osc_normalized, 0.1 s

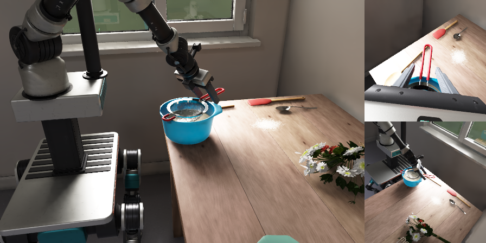R -29 551 106, -40 47 -79, 76 65 0, 70. Camera 988 308 579, -87 12 -48, 15 99 -1

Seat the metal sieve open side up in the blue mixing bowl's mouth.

[0.018, -0.023, 0.087, 0.000, 0.000, 0.000, -0.35]
